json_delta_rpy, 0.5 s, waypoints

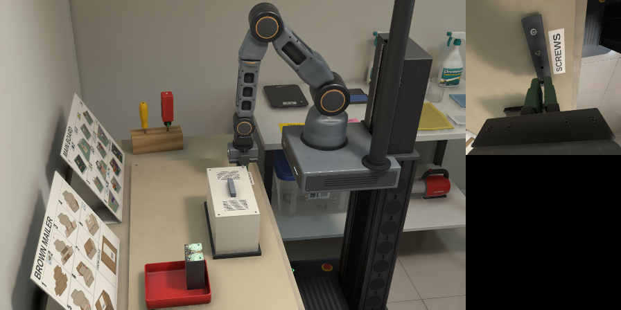R 330 -23 865, 1 0 -100, -100 -1 -1, 8. Base. Camera 595 1575 1920, -12 -84 -52, -99 13 2

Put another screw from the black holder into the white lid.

{"arm": {"position": {"x": 3.1, "y": 75.6, "z": 122.7}, "rotation": {"roll": 0.0, "pitch": 0.1, "yaw": 0.0}, "grip": 0.00}}
